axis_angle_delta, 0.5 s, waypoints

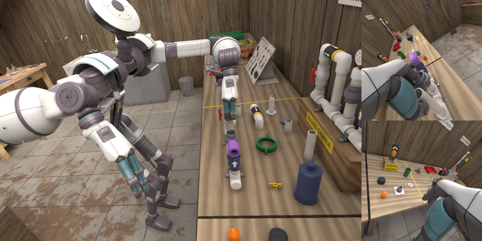R 439 -569 338, 1 1 -100, 85 -52 1, 119, tips 21 -14 152, 30 130 154, 6 130 155. L 619 -63 235, -2 0 -100, -30 95 1, 25, tips 22 -34 153, 34 -80 154, 9 -78 154. Base. Camera 802 -898 757, -39 76 -52, 92 35 -18

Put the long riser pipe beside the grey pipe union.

right position: 0.0 0.1 0.0; thumb: 0.0 0.0 0.0; index: 0.0 0.0 0.0; middle: 0.0 0.0 0.0
left position: 0.0 0.0 -1.0; gripper: 1.0; thumb: 0.1 -1.4 -0.3; index: -0.1 0.7 -0.2; middle: 0.0 0.7 -0.3
base: 0.0 0.0 0.0
